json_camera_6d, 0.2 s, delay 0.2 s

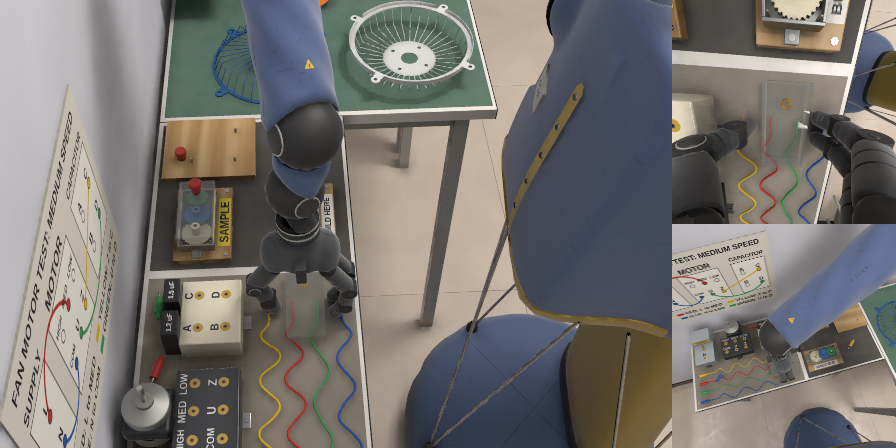R -48 118 1269, 2 62 79, 100 -6 3, 70, tips 0 -47 176, 15 45 178, -15 45 178. Base. Camera 1093, 0 -62 -79
{"arm": {"position": [-0.048, 0.118, 1.269], "rotation": [-0.065, -0.784, 0.617, 0.998, -0.061, 0.027], "gripper": 0.070, "thumb": [0.000, -0.047, 0.176], "index": [0.015, 0.045, 0.178], "middle": [-0.015, 0.045, 0.178]}, "base": [0.000, 0.000, 0.000]}

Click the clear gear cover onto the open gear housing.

{"arm": {"position": [-0.048, 0.118, 1.270], "rotation": [-0.064, -0.785, 0.616, 0.998, -0.062, 0.024], "gripper": 0.058, "thumb": [0.000, -0.041, 0.177], "index": [0.015, 0.038, 0.178], "middle": [-0.015, 0.039, 0.178]}, "base": [0.000, 0.000, 0.000]}
